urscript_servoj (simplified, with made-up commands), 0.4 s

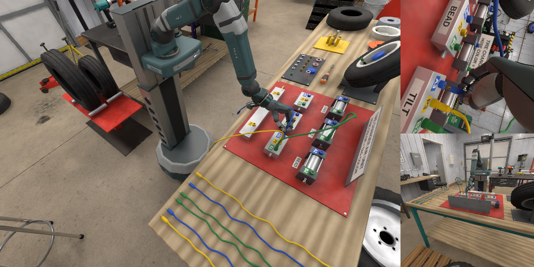R joints -3 56 101 -42 -70, 737 13 947, 67 -53 -53, 62 79 0, 1, tips 14 36 124, 25 57 126, 6 47 125. Torso joints 738. Base. Camera 806 -578 1570, -45 44 -78, 77 63 -8
servoj([-0.0577, 0.9743, 1.7624, -0.7308, -1.2180])
rq_move(253)
set_thumb([0.014, 0.036, 0.124])
set_index([0.025, 0.057, 0.126])
set_middle([0.006, 0.047, 0.125])
set_torso([0.738])
set_base([0.000, 0.000, 0.0000])

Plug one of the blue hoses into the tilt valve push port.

servoj([-0.0556, 0.9839, 1.7504, -0.7140, -1.1882])
rq_move(255)
set_thumb([0.018, 0.062, 0.113])
set_index([0.022, 0.044, 0.120])
set_middle([0.005, 0.035, 0.118])
